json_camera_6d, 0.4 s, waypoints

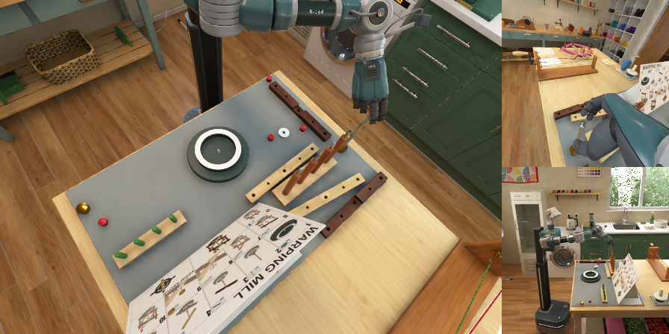R 329 -155 648, 34 43 84, -10 90 -42, 44, tips 15 17 124, 24 76 125, 6 77 125, -10 40 66, -22 39 60. Base. Camera 726, 9 -41 -91
{"arm": {"position": [0.329, -0.155, 0.648], "rotation": [0.935, -0.060, -0.349, -0.099, 0.902, -0.421], "gripper": 0.044, "thumb": [0.015, 0.017, 0.124], "index": [0.024, 0.076, 0.125], "middle": [0.006, 0.077, 0.125], "ring": [-0.010, 0.040, 0.066], "little": [-0.022, 0.039, 0.060]}, "base": [0.000, 0.000, 0.000]}

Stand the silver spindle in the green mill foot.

{"arm": {"position": [0.315, -0.090, 0.791], "rotation": [0.935, -0.061, -0.350, -0.099, 0.901, -0.422], "gripper": 0.044, "thumb": [0.015, 0.018, 0.125], "index": [0.024, 0.077, 0.125], "middle": [0.006, 0.077, 0.125], "ring": [-0.010, 0.040, 0.066], "little": [-0.021, 0.039, 0.060]}, "base": [0.000, 0.000, 0.000]}
